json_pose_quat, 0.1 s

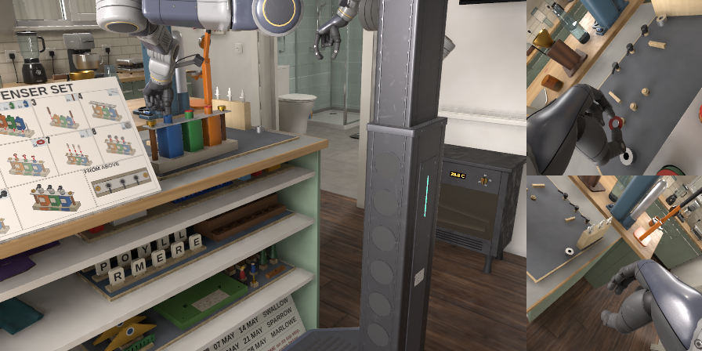R 387 -375 1146, 0 0 -100, 97 26 0, 34, tips 15 22 124, 24 72 126, 6 71 125, -10 40 66, -21 39 59. L 546 196 998, 0 1 -100, -94 34 0, 8, tips 18 -30 107, 18 -62 108, 6 -44 65, -10 -41 58, -21 -41 53. Base. Camera -580 916 1247, 67 -67 -32, -71 -70 -3
{"right": {"position": [0.387, -0.375, 1.146], "rotation": [0.001, -0.608, -0.794, -0.001], "gripper": 0.034, "thumb": [0.015, 0.022, 0.124], "index": [0.024, 0.072, 0.126], "middle": [0.006, 0.071, 0.125], "ring": [-0.010, 0.040, 0.066], "little": [-0.021, 0.039, 0.059]}, "left": {"position": [0.546, 0.196, 0.998], "rotation": [0.003, -0.575, 0.818, 0.001], "gripper": 0.008, "thumb": [0.018, -0.030, 0.107], "index": [0.018, -0.062, 0.108], "middle": [0.006, -0.044, 0.065], "ring": [-0.010, -0.041, 0.058], "little": [-0.021, -0.041, 0.053]}, "base": [0.000, 0.000, 0.000]}

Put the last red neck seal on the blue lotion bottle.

{"right": {"little": [-0.021, 0.039, 0.058]}, "left": {"position": [0.506, 0.221, 1.026], "rotation": [0.000, -0.574, 0.819, 0.003], "gripper": 0.000, "thumb": [0.018, -0.032, 0.105], "index": [0.019, -0.058, 0.106], "middle": [0.006, -0.045, 0.065], "ring": [-0.010, -0.042, 0.057], "little": [-0.021, -0.041, 0.052]}, "base": [0.000, 0.000, -0.001]}
